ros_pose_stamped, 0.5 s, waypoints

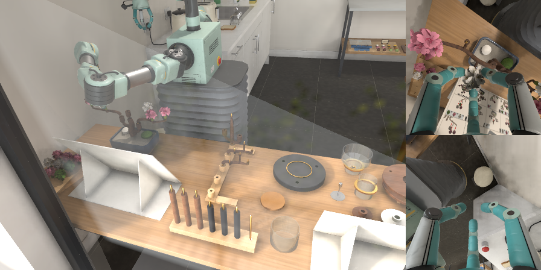R 365 -154 1179, 0 0 -100, 40 -92 0, 33, tips 0 -24 146, 21 12 146, -21 12 146. L 351 343 981, 2 -7 -100, -52 -85 5, 34, tips 0 25 146, 22 -13 146, -21 -12 146. Base. Camera -484 1294 1577, 30 -77 -57, -95 -31 -8
right_pose: {position: {x: 0.3648, y: -0.1536, z: 1.1794}, orientation: {x: -0.979, y: -0.202, z: 0.000, w: 0.002}}
right_gripper: {position: 0.0328}
right_thumb: {thumb_x: 0.0000, thumb_y: -0.0242, thumb_z: 0.1464}
right_index: {index_x: 0.0211, index_y: 0.0123, index_z: 0.1464}
right_middle: {middle_x: -0.0215, middle_y: 0.0121, middle_z: 0.1462}
left_pose: {position: {x: 0.3513, y: 0.3434, z: 0.9808}, orientation: {x: 0.962, y: -0.271, z: 0.018, w: 0.029}}
left_gripper: {position: 0.0343}
left_thumb: {thumb_x: 0.0000, thumb_y: 0.0251, thumb_z: 0.1461}
left_index: {index_x: 0.0224, index_y: -0.0129, index_z: 0.1463}
left_middle: {middle_x: -0.0213, middle_y: -0.0122, middle_z: 0.1459}
base: {forward: 0.0000, left: 0.0000, turn_left: 0.000}

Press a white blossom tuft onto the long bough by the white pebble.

right_pose: {position: {x: 0.3655, y: -0.1529, z: 1.1798}, orientation: {x: -0.979, y: -0.202, z: 0.000, w: 0.003}}
right_gripper: {position: 0.0331}
right_thumb: {thumb_x: 0.0000, thumb_y: -0.0241, thumb_z: 0.1464}
right_index: {index_x: 0.0212, index_y: 0.0124, index_z: 0.1464}
right_middle: {middle_x: -0.0218, middle_y: 0.0123, middle_z: 0.1462}
left_pose: {position: {x: 0.3513, y: 0.3434, z: 0.9888}, orientation: {x: 0.962, y: -0.271, z: 0.018, w: 0.030}}
left_gripper: {position: 0.0499}
left_thumb: {thumb_x: 0.0000, thumb_y: 0.0338, thumb_z: 0.1463}
left_index: {index_x: 0.0294, index_y: -0.0171, index_z: 0.1465}
left_middle: {middle_x: -0.0296, middle_y: -0.0165, middle_z: 0.1462}
base: {forward: 0.0001, left: 0.0000, turn_left: 0.000}
